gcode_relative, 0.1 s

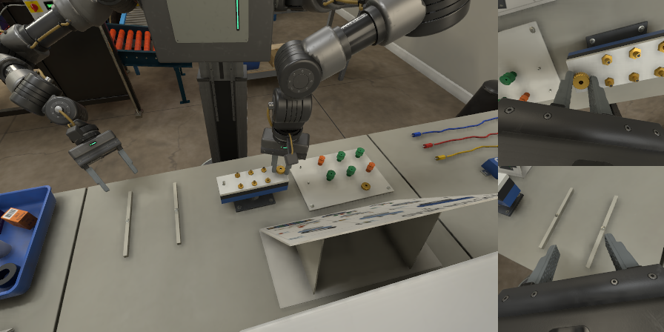R 470 -249 915, 53 55 -65, 71 -71 -1, 72. L 454 190 926, 0 0 -100, -24 -97 0, 24. Camera 867 91 1429, -64 2 -76, 2 100 0

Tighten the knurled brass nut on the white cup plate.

T2 G91 G1 X0.0 Y-0.1 Z0.0 A0.2 B0.1 C-11.7 S0.0
